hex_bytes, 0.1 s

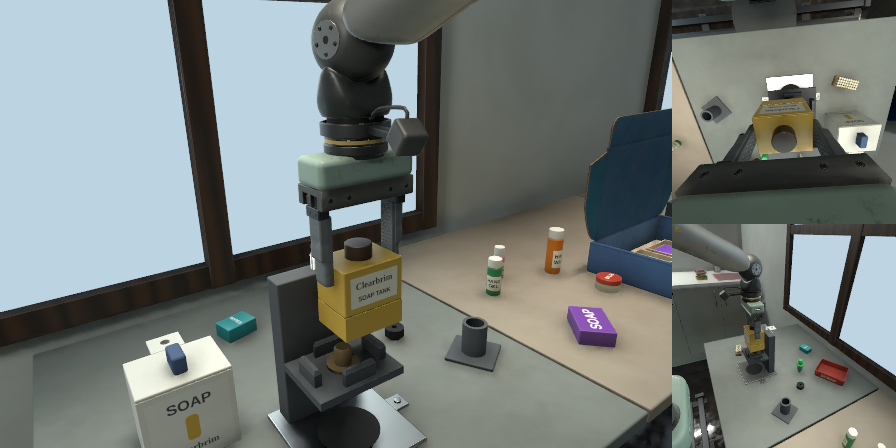R 16 196 454, 0 100 0, -84 0 -54, 74. Camera 413, -1 31 95, 100 4 0

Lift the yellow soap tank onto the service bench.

84D6F77F88008008006A3
